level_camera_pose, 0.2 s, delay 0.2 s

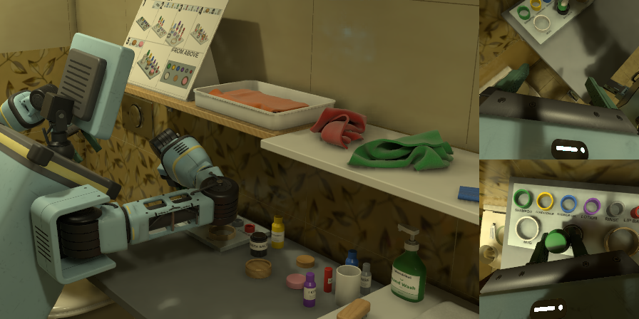R -148 732 1893, 26 86 43, 86 -1 -52, 37. L -456 627 1953, 59 79 -17, -27 0 -96, 110. Base. Camera 832, 0 31 95, 100 0 0
R463683723526586543586499448037 L386657738559579483473500404110 B500500500

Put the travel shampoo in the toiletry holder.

R459683742522586545590500457031
